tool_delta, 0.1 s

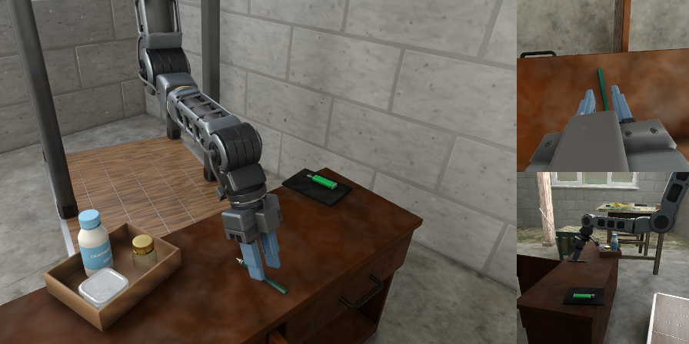R 37 496 522, 27 93 -25, -67 -1 -74, 33. Camera 528, 3 50 87, 100 -5 0

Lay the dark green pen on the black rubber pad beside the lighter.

R497500512
